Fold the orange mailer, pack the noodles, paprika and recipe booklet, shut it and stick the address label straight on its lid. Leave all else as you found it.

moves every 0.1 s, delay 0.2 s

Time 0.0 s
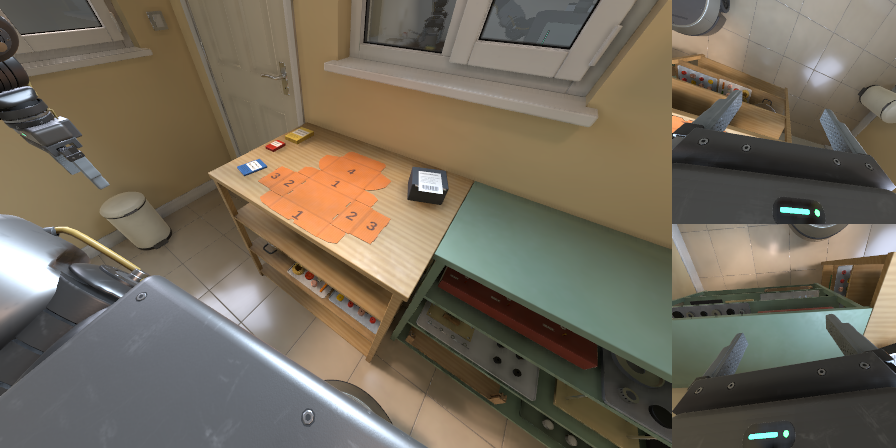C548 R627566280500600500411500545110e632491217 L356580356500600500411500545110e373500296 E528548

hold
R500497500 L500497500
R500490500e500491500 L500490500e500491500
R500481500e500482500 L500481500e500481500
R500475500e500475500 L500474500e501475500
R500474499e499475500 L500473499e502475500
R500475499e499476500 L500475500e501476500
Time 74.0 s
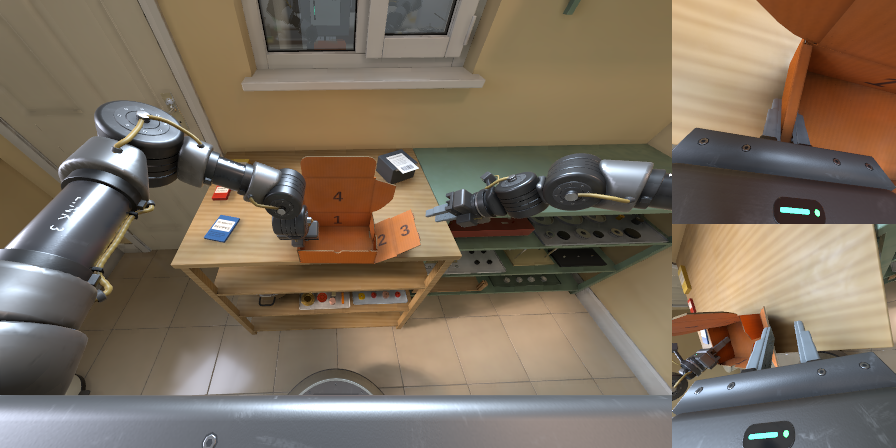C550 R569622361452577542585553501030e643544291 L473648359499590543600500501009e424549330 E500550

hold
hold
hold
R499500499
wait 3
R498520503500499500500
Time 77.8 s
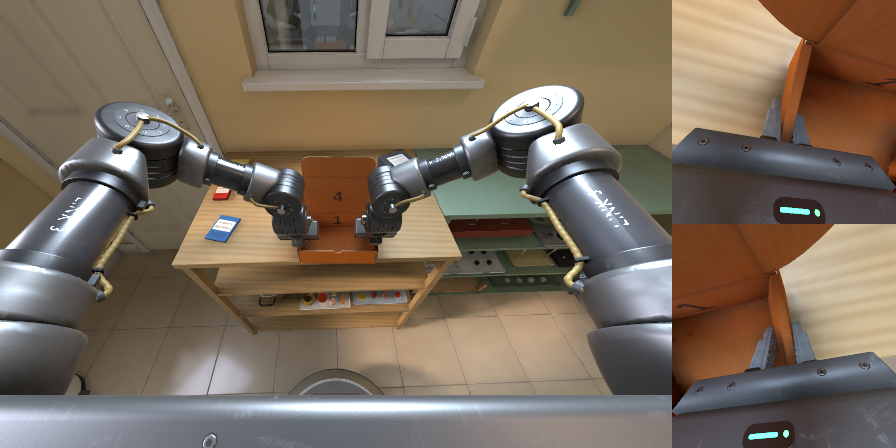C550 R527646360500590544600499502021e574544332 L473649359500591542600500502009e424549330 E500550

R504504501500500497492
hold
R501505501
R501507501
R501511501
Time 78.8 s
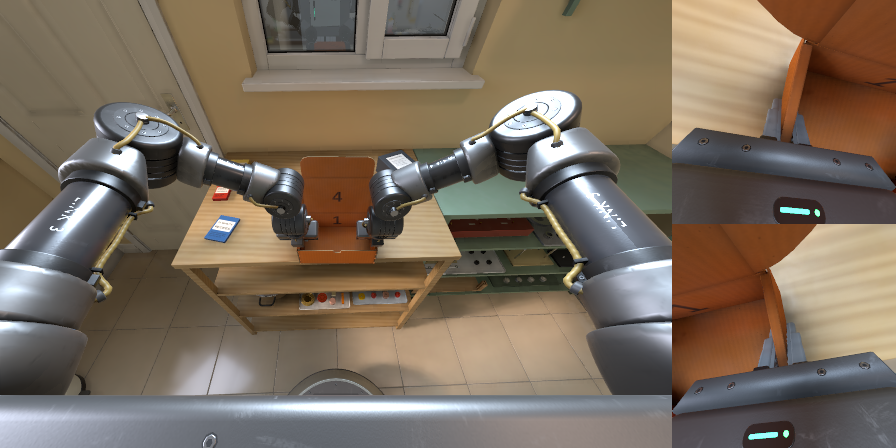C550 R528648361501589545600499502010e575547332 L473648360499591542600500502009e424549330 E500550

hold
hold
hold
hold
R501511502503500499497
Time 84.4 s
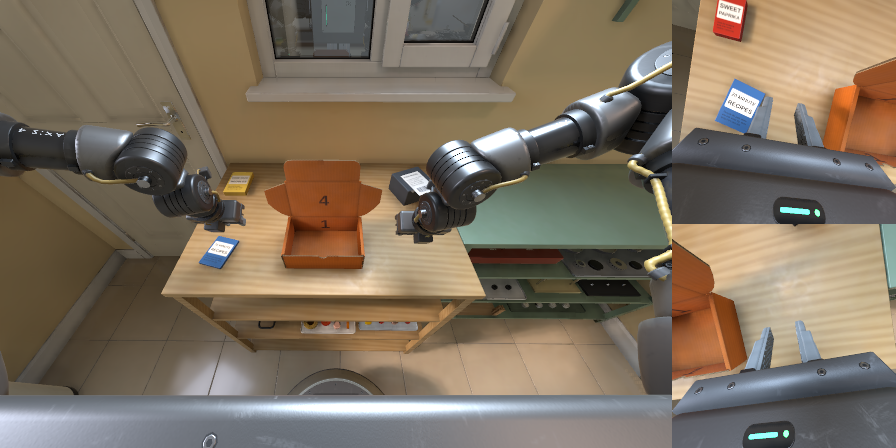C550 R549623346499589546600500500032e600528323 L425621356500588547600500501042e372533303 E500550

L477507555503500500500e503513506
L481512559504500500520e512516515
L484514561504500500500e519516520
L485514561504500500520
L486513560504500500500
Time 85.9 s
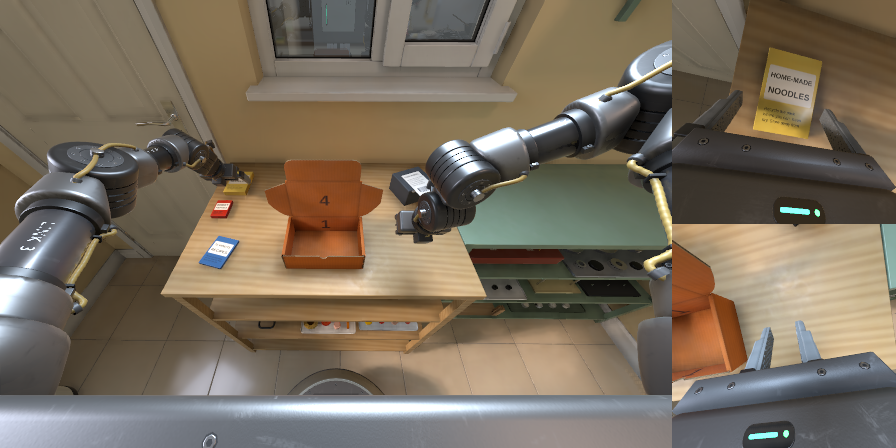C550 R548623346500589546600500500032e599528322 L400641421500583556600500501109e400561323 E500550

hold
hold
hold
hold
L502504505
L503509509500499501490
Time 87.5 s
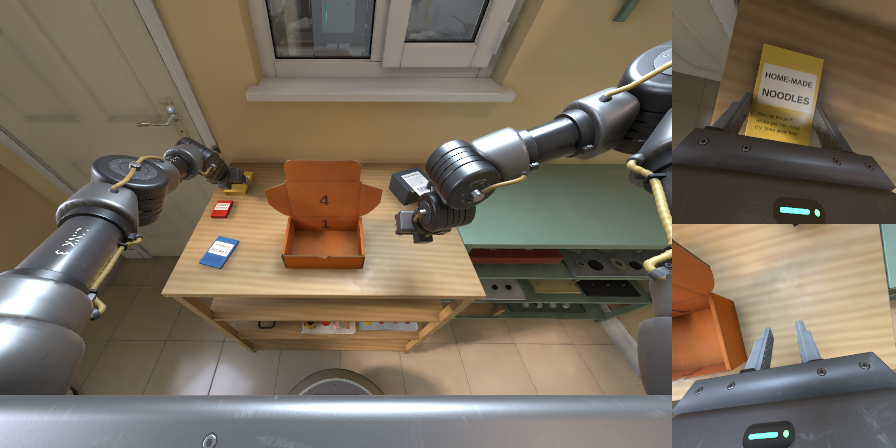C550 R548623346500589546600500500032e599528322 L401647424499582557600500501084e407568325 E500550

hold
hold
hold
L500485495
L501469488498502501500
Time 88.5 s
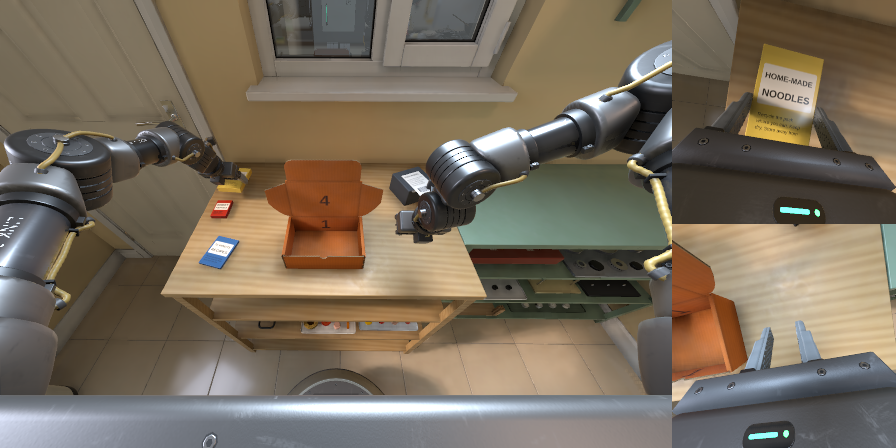C550 R548623346500589545600500500032e599528322 L404634411503586552599504488084e389548318 E500550

L515482436492527503500e463480471
L515481436493528502500e467482471
L516481437494528501500e473479472
L519483438495528500500
L523485440496527500500
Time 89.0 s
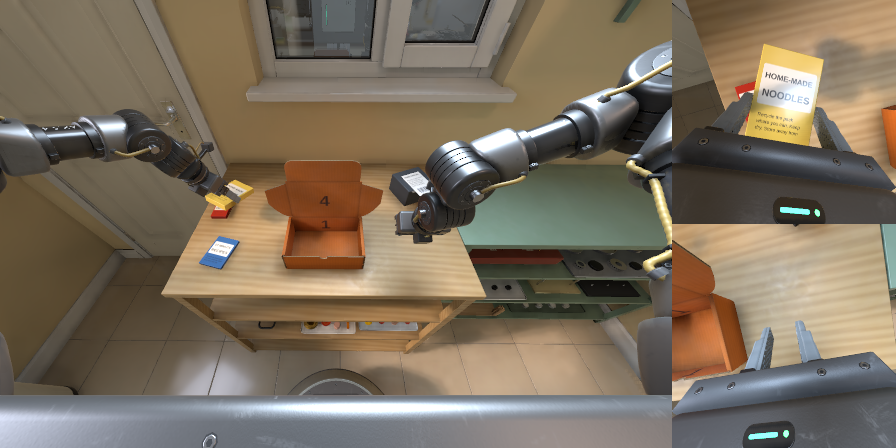C550 R548623346500589546600500500032e599528322 L411625380517592536584506445084e372536303 E500550

L530489443497526499500
L537493448498524498500
L545497454498523498500
L551499461498522498500
L557499474499521499500e525493523
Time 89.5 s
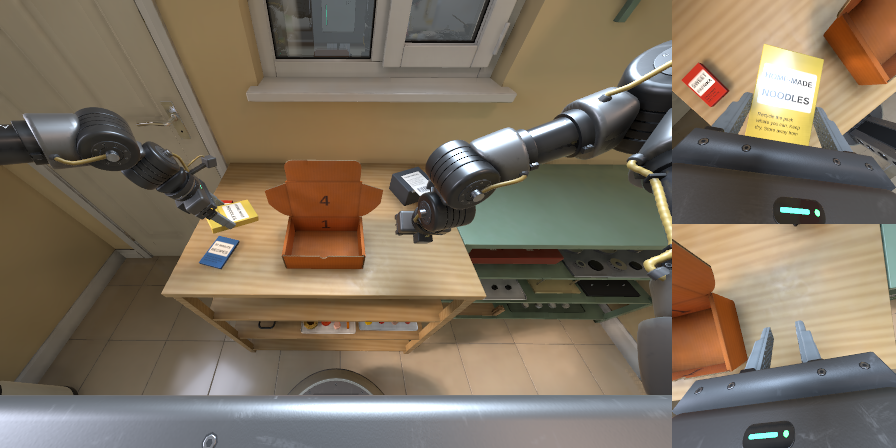C550 R548623346500589546600500500032e599528322 L426620353530593521553502415084e366532296 E500550

L561500487499520499500e537492532
L565500497499520500500
L567500503499519500500
L566499506500517501500
L565500506500516500500
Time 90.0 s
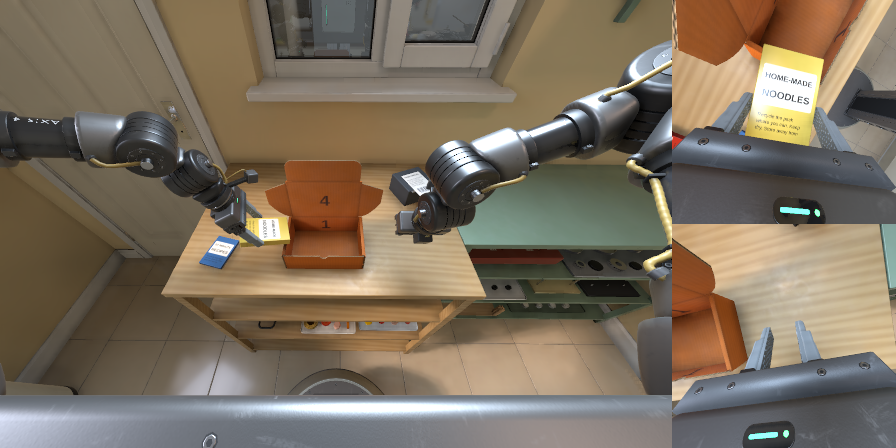C550 R548623346500589546600500500032e599528322 L455620344536593507520500402084e384529312 E500550

L561502507500511500500e555499525
L554504506
L534503504
hold
L500500500501500499500
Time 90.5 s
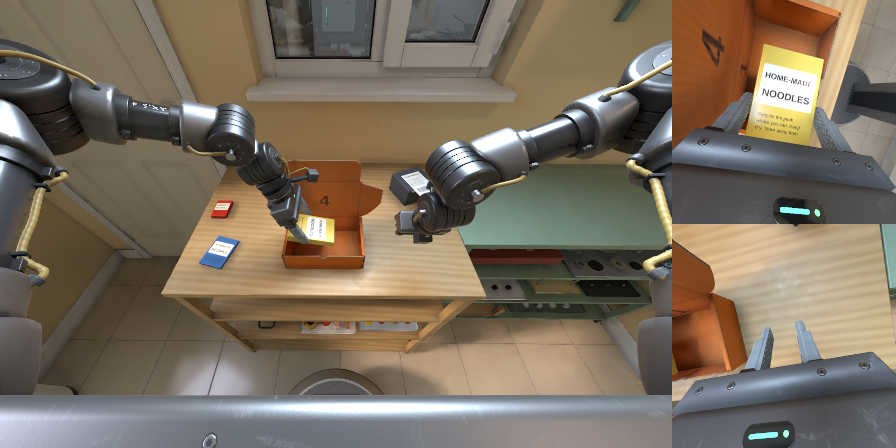C550 R548623346500589546600500500032e599528322 L484621348535594500501500400084e409530324 E500550

hold
hold
L502512502
L504526503
L503537502
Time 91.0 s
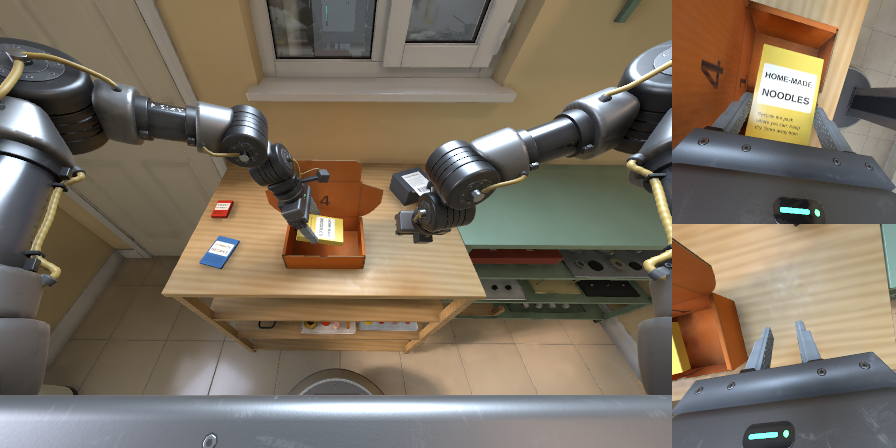C550 R548623346500589546600500500032e599528322 L486621348536593501501500400084e410531324 E500550

L501539502
L500538501
L500533500
L501525500
L500520499500500500510
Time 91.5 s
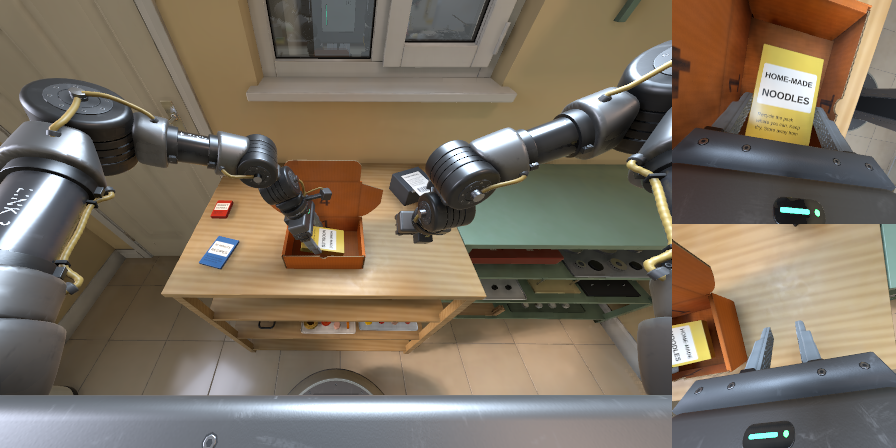C550 R548623346500589546600500500032e599528322 L487639349536593500501500400084e413544327 E500550

L500512500
hold
L500500500
hold
hold
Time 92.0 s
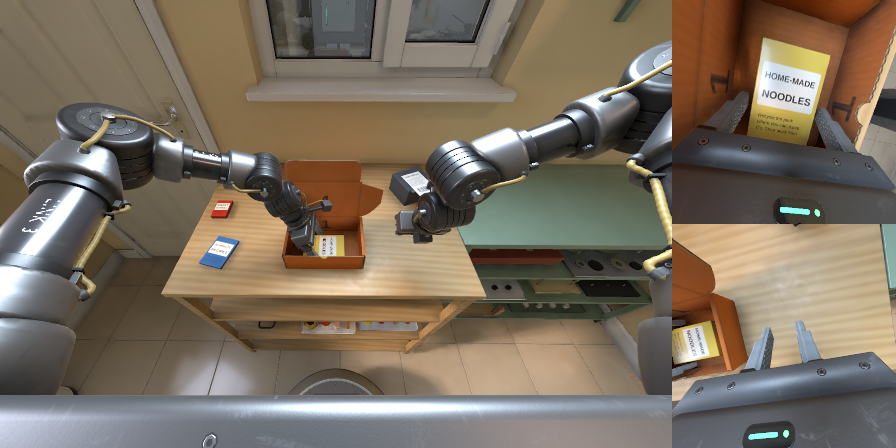C550 R548623346500589546600500500032e599528322 L487646349536593500501500400094e413549327 E500550

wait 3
L500499500
hold
L499499500
hold
hold
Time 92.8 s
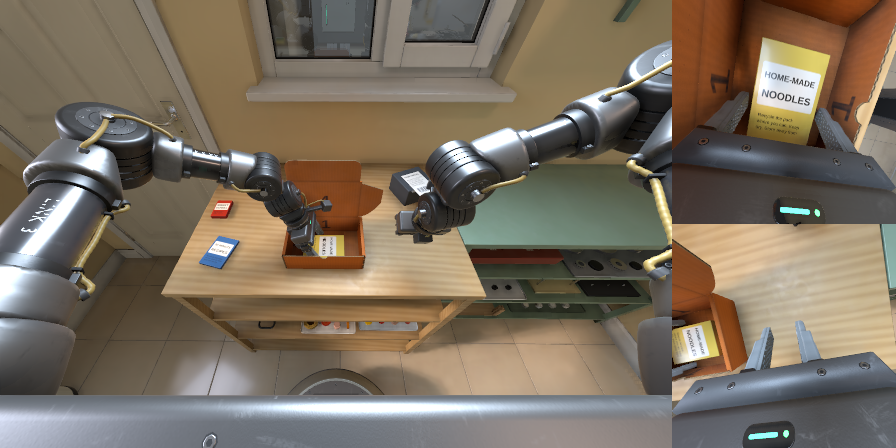C550 R548623346500589546600500500032e599528322 L487646349536593501501500400094e413548328 E500550

hold
L494480499
L488460498e484467493
L484447498
L481450496499499500500
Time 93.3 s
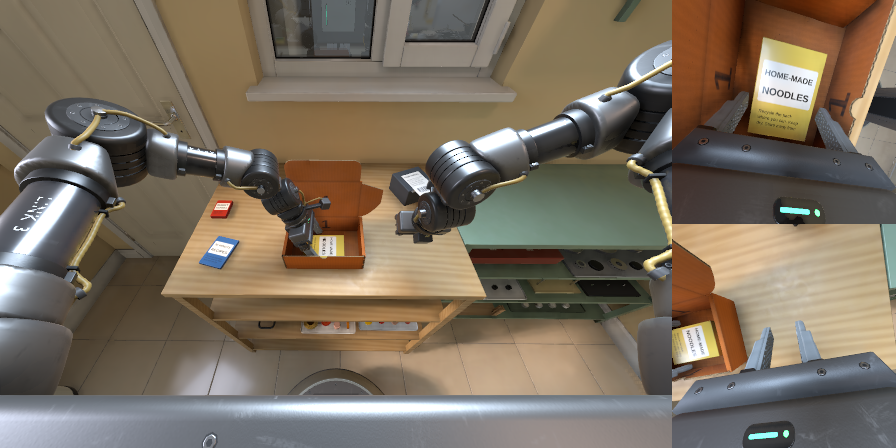C550 R548623346500589545600500500032e599528322 L485639349536593501501500400094e410543326 E500550

L465466495496492500500
L446483493493484500500
L433493491491479500500
L432494491492478500500e447496469
L434494494492478501500
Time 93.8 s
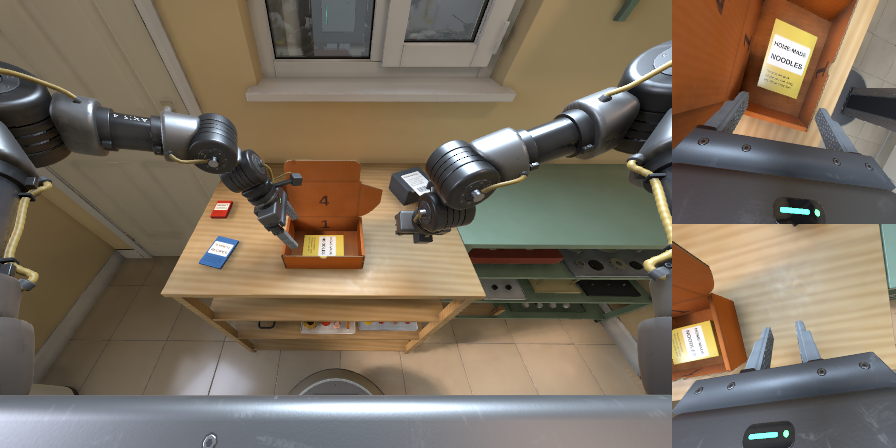C550 R548623346500589545600500500032e599528322 L464624346536593500519493402094e390533316 E500550

L437494500493477502500
L441496513495475504500
L443497526497473506500
L445498537498471507500
L447501542500470507500e500497499
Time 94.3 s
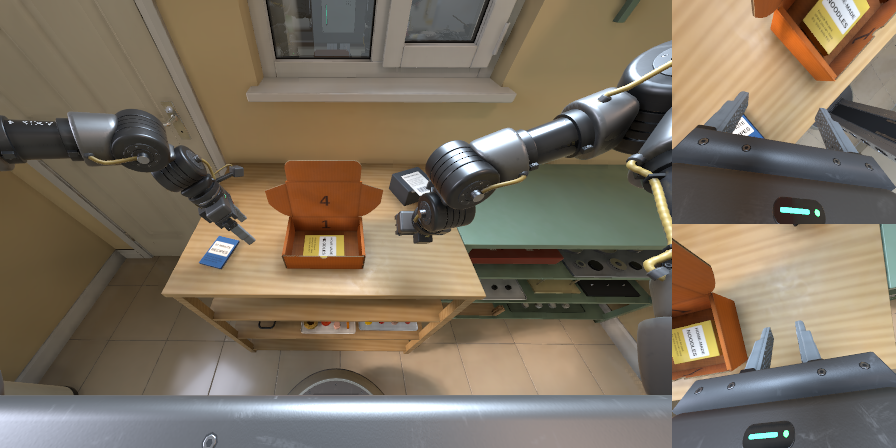C550 R548623346500589546600500500032e599528322 L433621349532595506558486420094e372532303 E500550

L451506545502468507500
L454512547504467507497
L458520548505466506500
L460525549507465505500
L463528548508466504500
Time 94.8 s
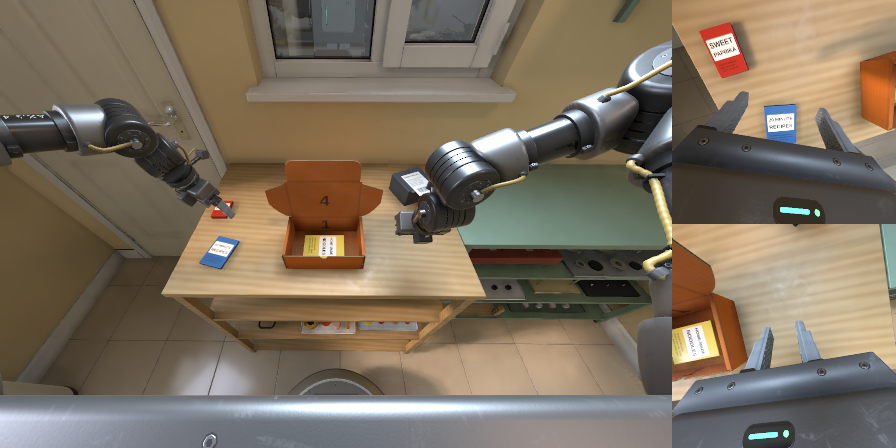C550 R548623346500589546600500500032e599528323 L408626370514597521592494462091e373535305 E500550

L466530545508470503500
L478535536507480502500
L490536524505490501500
L498526513
hold
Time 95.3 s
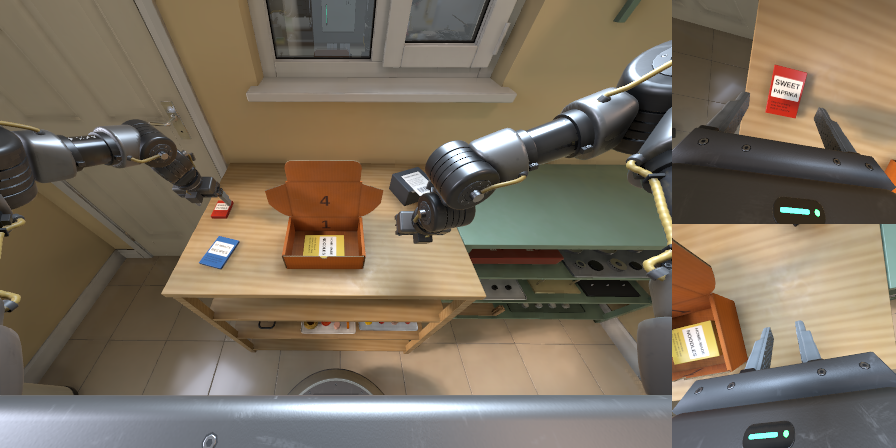C550 R548623346500589546600500500032e599528322 L394641389499594533600500504091e380548312 E500550

hold
L501499500
hold
L502503502500501500493
L505507503500503500500
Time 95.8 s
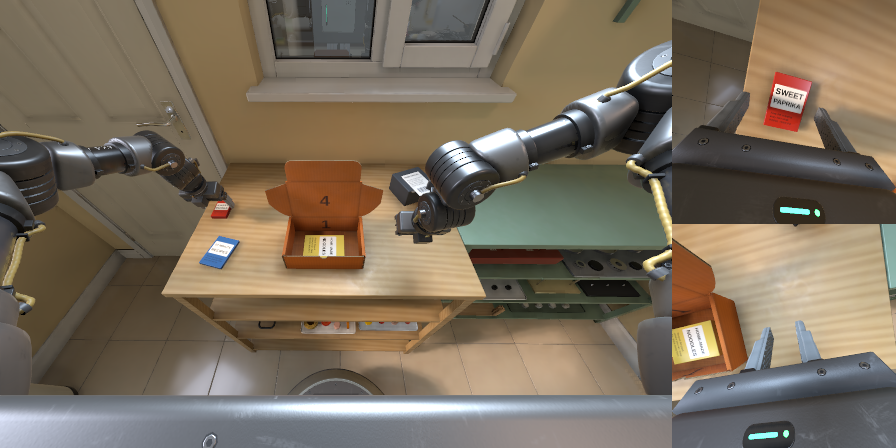C550 R548623346500589546600500500032e599528323 L394644390499594534600500504091e381550313 E500550

L506512503500503500478
L504514501
L502512500500501500481
L500507500
L500503500
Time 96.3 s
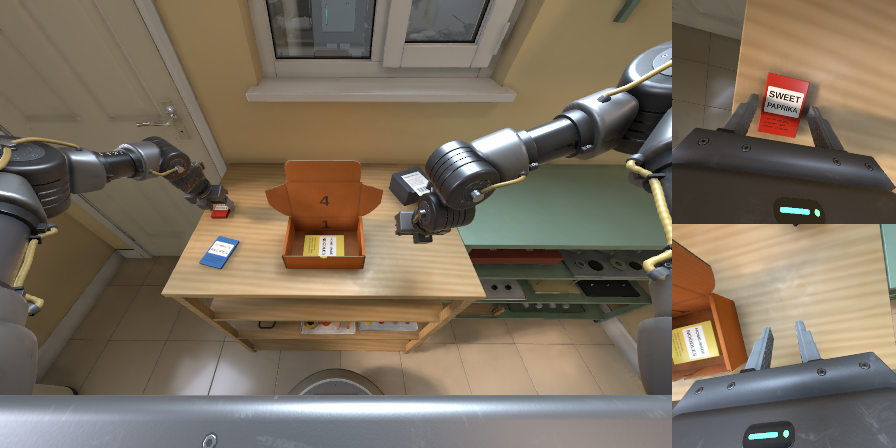C550 R548623346500589546600500500032e599528322 L396649391500594534600500501055e383554314 E500550

hold
hold
hold
L500484495
L503467488499503500500e488471491
L513458477498513500500e483463486
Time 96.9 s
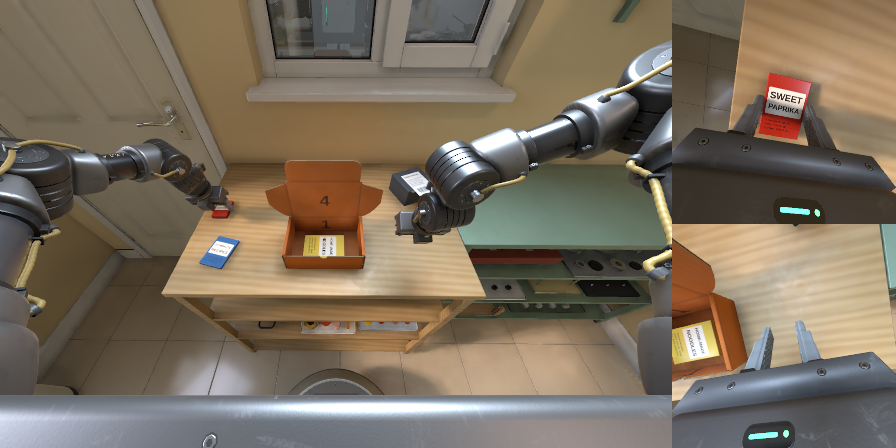C550 R548623346500589546600500500032e599528322 L396648391500594534600500501054e382553314 E500550

L524464463496524501500e482466483
L533471452496533501500e478475479
L536476449497537500500e476484477
L539480448498538499500e479489479
L540483448499538498500
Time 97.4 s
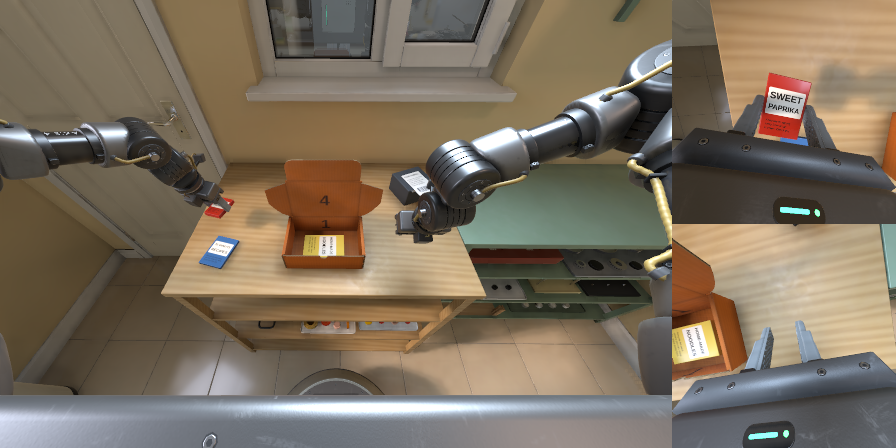C550 R548623346500589545600500500032e599528322 L408631373511595528592501461054e372538305 E500550

L544488449500537498500
L548493450501536497500
L552497457502534497500
L554499465502531497500
L559500478502527498500
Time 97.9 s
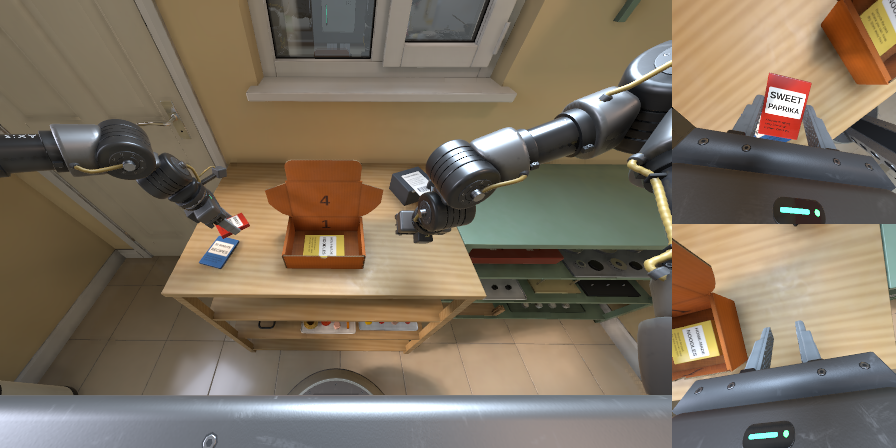C550 R548623346500589546600500500032e599528322 L430626350528594517553500415054e368536300 E500550

L563500491501522499500e540496533
L568500500500520500500e550495538
L568500504499518501500e556495537
L568500506499517500500e559497533
L566500506500514500500
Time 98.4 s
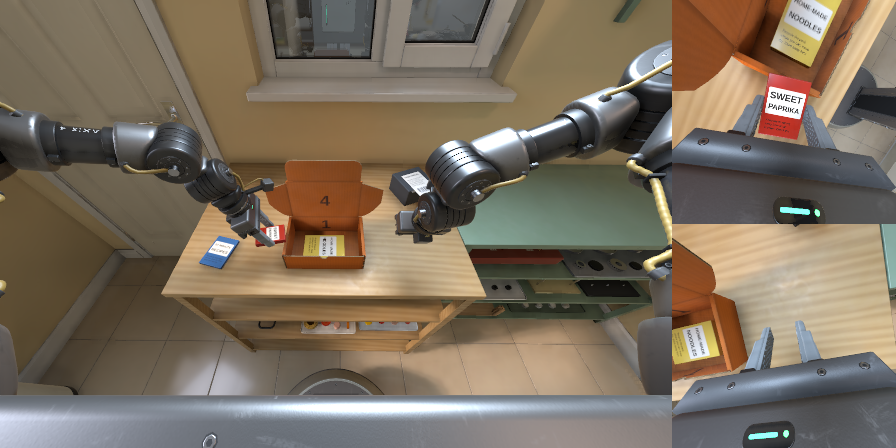C550 R548623346500589546600500500032e599528322 L461626345534594506516500401054e388534315 E500550

L562502506500510500500
L554504506
L534504505
L514501502501500499500
hold
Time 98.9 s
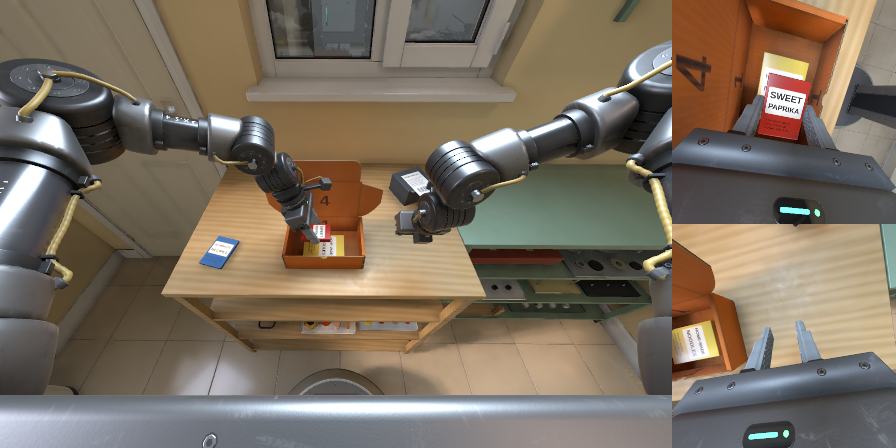C550 R548623346500589546600500500032e598528322 L489627348534594500501499400054e413536326 E500550

hold
hold
L500500500
R501500500 L501502500
L502513502
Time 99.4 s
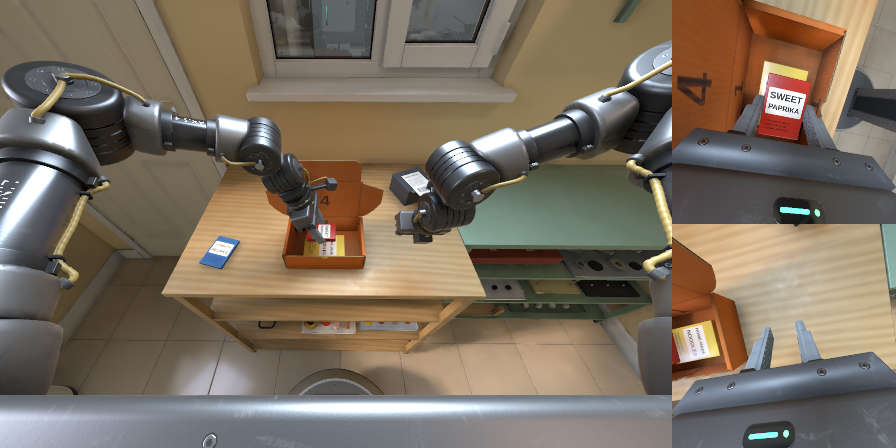C550 R548623346500589546600500500032e599528322 L490627348535594501501500400054e413536326 E500550

L504525503
L503531503
L502529501
L500524500
L500518500500500500510
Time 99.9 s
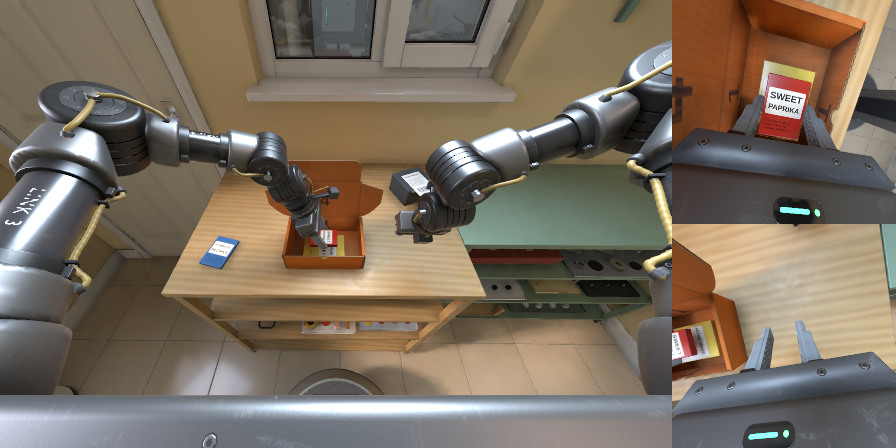C550 R548623346500589546600500500032e599528322 L491638349534594500501500400054e416544328 E500550

L500510500
hold
L500500500
hold
hold
hold
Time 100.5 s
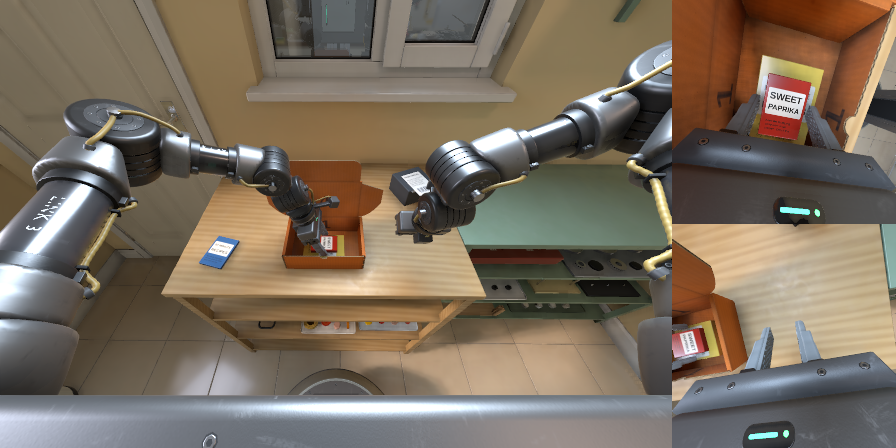C550 R548623346500589546600500500032e599528322 L491643349534594500501500400064e417548328 E500550

hold
L494483499
L488466498
L484454498e480464491
L480458496499499500500e481467490
L464470495497494500500
L446485493495488500500
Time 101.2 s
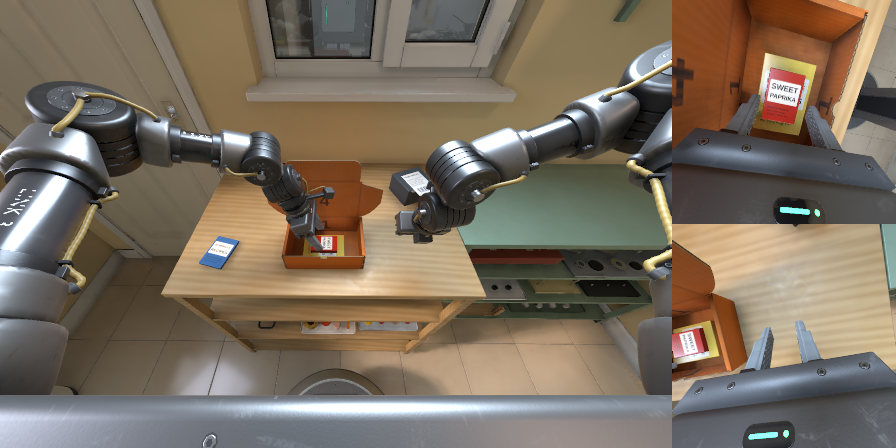C550 R548623346500589546600500500032e599528322 L486630349535594501501500400064e410536325 E500550

L434494491494484500500
L432495491494483500500
L433496490494483501500
L434497491494481502512e451497466
L436504494496474504500e458500467
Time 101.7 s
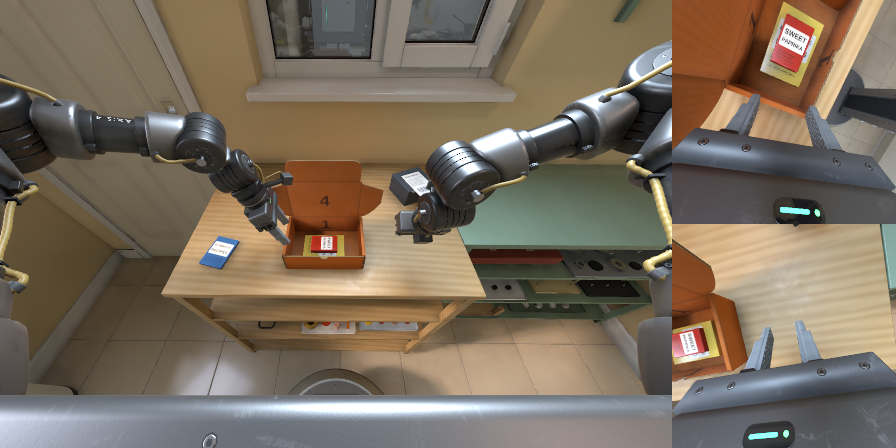C550 R549623346500589546600500500032e599528322 L459624345535594501524492403064e383534312 E500550

L437511497499465506528e462505468
L437520499502457507500e466512470
L439524501505453506522e469515471
L441528502507453504500e472520472
L447529504508457502503
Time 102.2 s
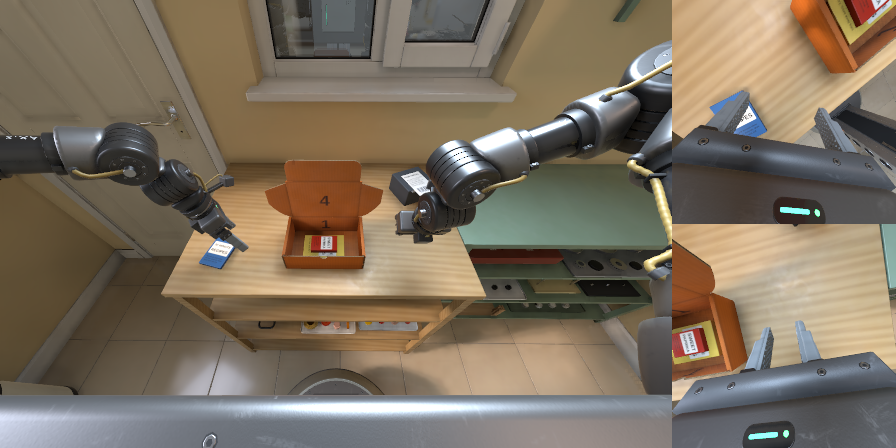C550 R548623346500589546600500500032e599528322 L426628342523596516573493432099e364537296 E500550

L464534507506471501500e488529489
L482535510504485501500e497530500
L495525508
L500510504
hold
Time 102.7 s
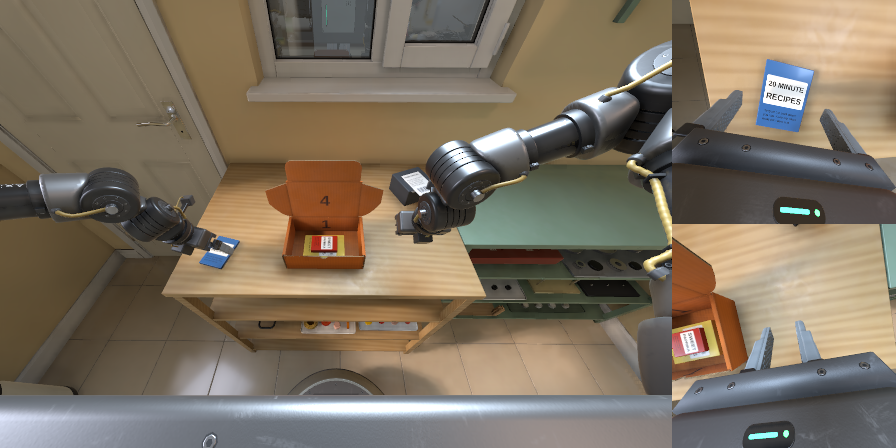C550 R549623346500589546600500500032e599528322 L407644345507594533597500477109e359550290 E500550

hold
hold
L502509501500501499480
L505517502500502499462
L504516501
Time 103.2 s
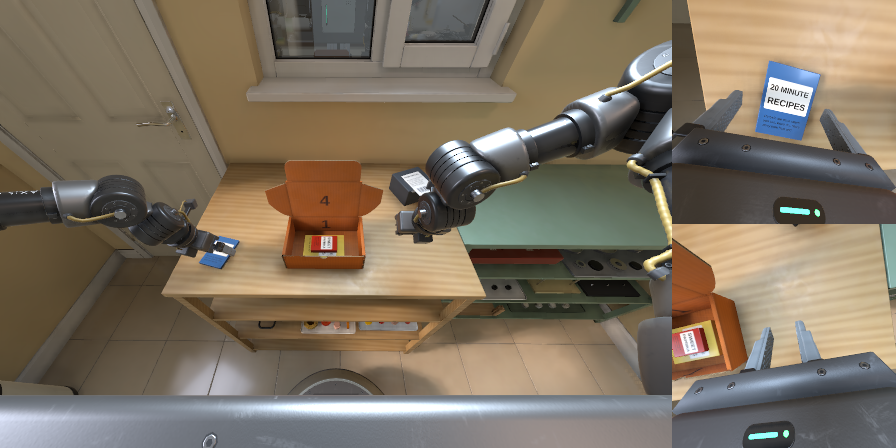C550 R548623346500589546600500500032e599528322 L407645346507594533597500477109e358550291 E500550

hold
L501503500
hold
hold
L502484497500501500500
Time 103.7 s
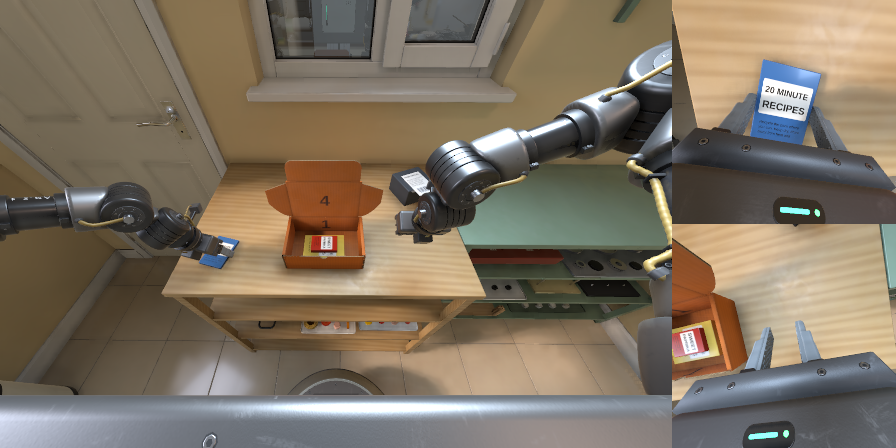C550 R548623346500589546600500500032e599528323 L408650346508594533597500476074e359553292 E500550

L505467494499505500500
L518459493498517500500
L533465493498531501500e508476508
L545471495499543500500
L550475497500548499500
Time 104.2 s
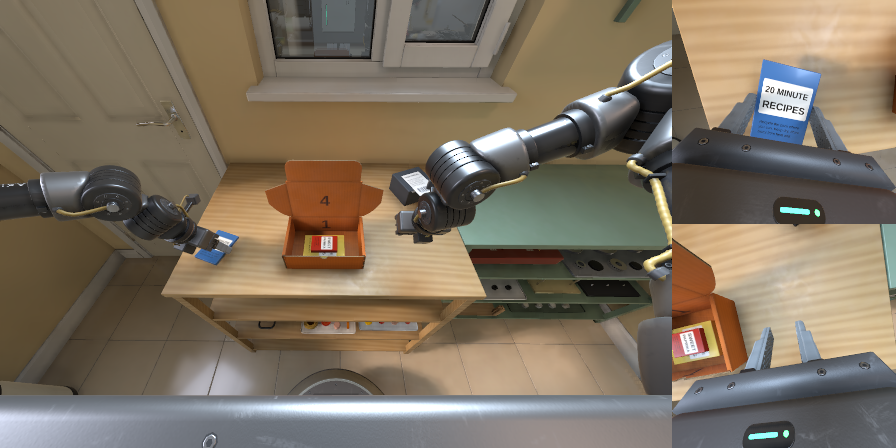C550 R549623346500589546600500500032e599528323 L415636344515594529589500455074e359545292 E500550

L555479498501546498500
L557483499502540498500
L561488501501533498500e538490535
L563493503501527499500e544491537
L565497505500521500500e550495538
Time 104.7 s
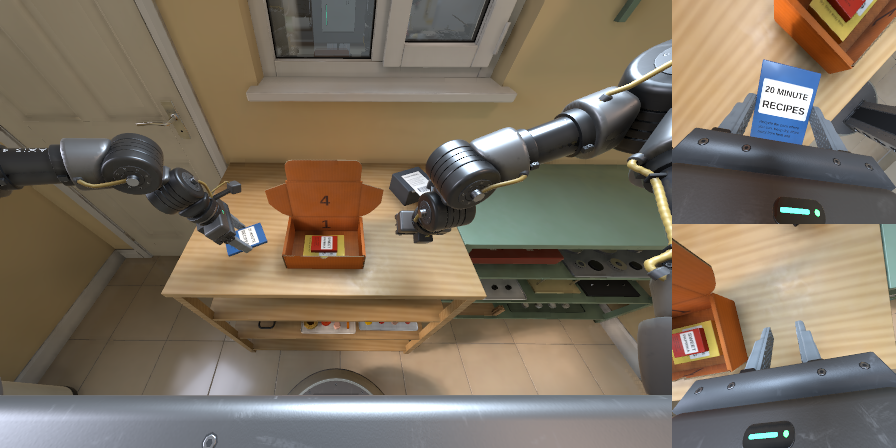C550 R549623346500589546600500500032e599528322 L443627343533594513536500407074e372539304 E500550

L566500506500518500500e557498537
L565500506500516500500
L565501506500515500500
L560502506500509500500
L553504506500504500500
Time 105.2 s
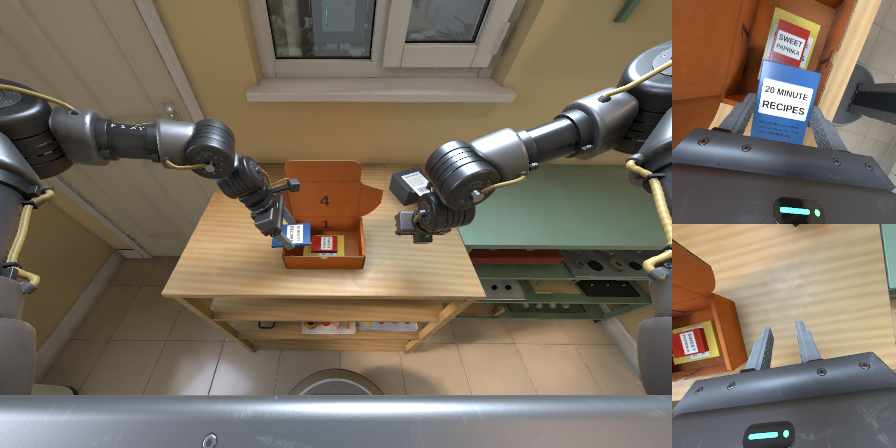C550 R548623346500589546600500500032e599528322 L475627346534594501505500400074e399538322 E500550

L533504504
hold
L500499501
L498499499
hold
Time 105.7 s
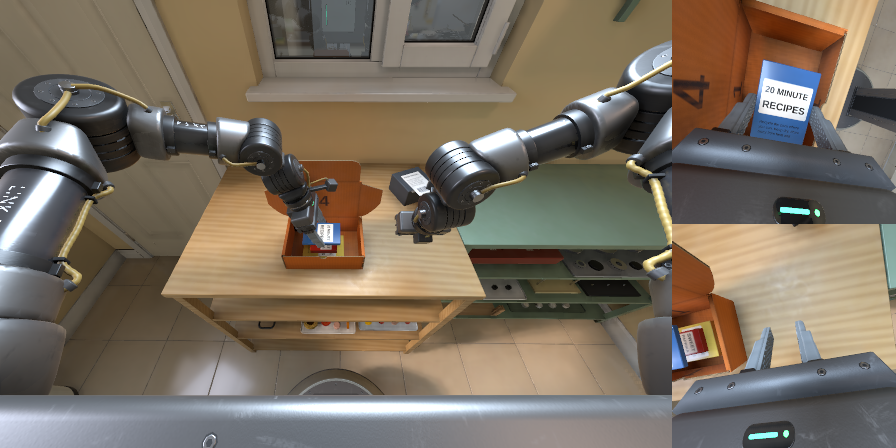C550 R548623346500589546600500500032e599528322 L490628348534594500501499400074e412539326 E500550

L502508501
L504523503
L504532503
L502530502
L501519501500500500510
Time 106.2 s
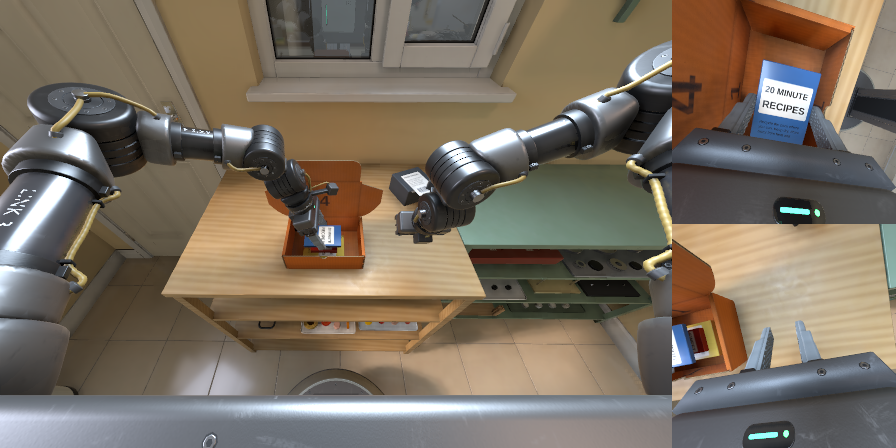C550 R548623346500589546600500500032e599528322 L491635349534594500501499400074e414545328 E500550

L500509500
hold
hold
hold
hold
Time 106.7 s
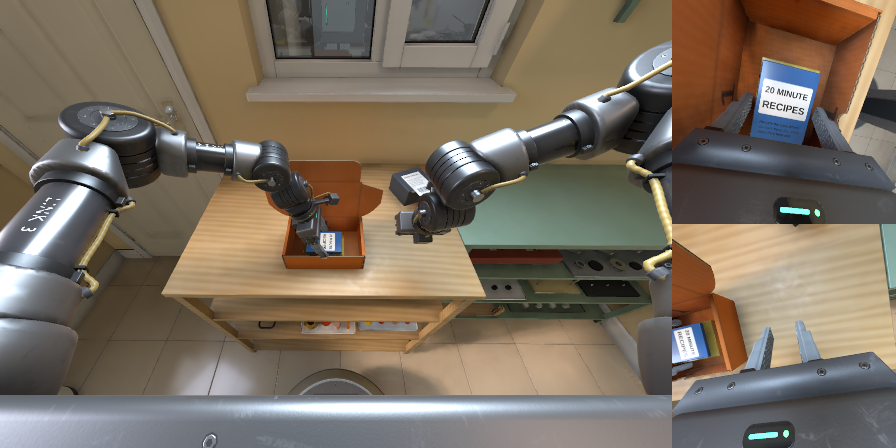C550 R548623346500589546600500500032e599528322 L491640349534594500501499400084e415548328 E500550

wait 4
R496490505495513516500 L494486499
R493479510489525531503 L488472498e486476495
R492472513484532539500 L485462498
R492472512482531538504e552510469 L483465497500500499493
R490472512479530537500e541512473 L467474498500500491500
R489472513476528536500 L448485499500500483487
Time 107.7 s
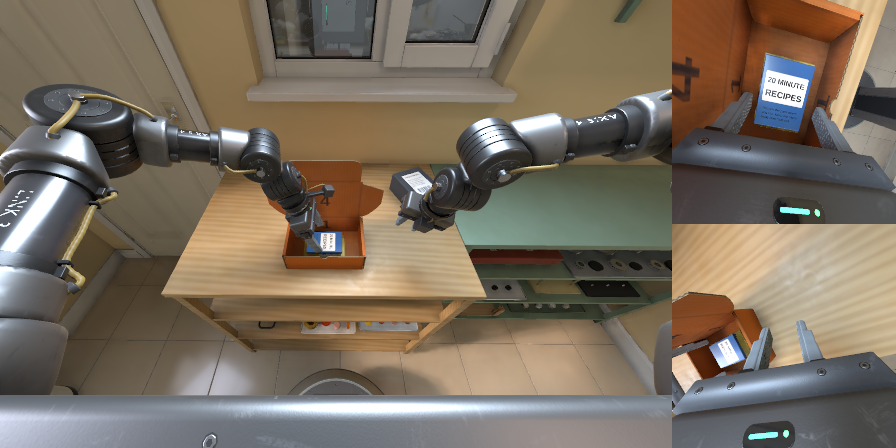C550 R545615350477591534587535466036e619531312 L486629349534594500501500400084e408539325 E500550

R488472513473526534500 L436491498500500478500
R488472513472524532500 L436491498500500478494
R491473512469521530500 L439490498500500478500
R493474512468519529504 L442490499500500478495
R491474513467516528500 L445491504499500480500
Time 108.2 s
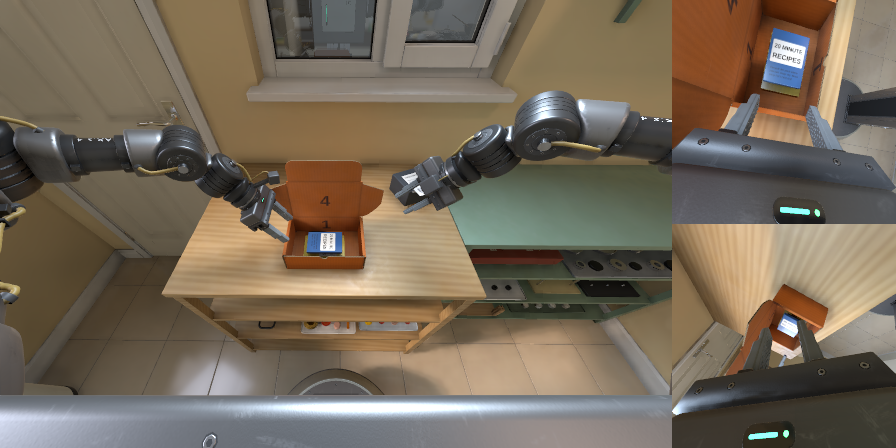C550 R541602356438577515533543416036e632540304 L461622347561580501501500400065e371546304 E500550

R487476514468513525500 L452492513499500483500
R479480516474508519500 L468492530500500488500
R472485518482505513500 L486493547500500494500
R464490520491502507500e472503523 L502493555
R462494521496501503500 L512494555
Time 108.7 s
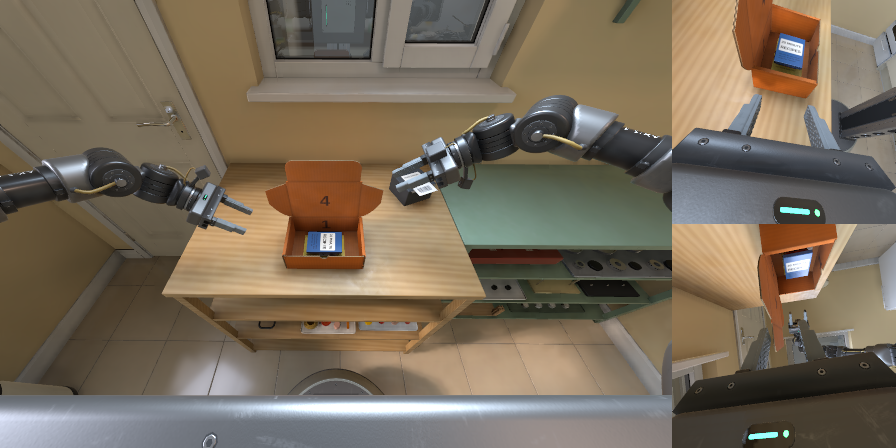C550 R534590363414551499502501400040e628550309 L437617355581559501501500400060e363552296 E500550

R474497513 L521495549
R488498504 L526496541
L520497524
L512498509
hold
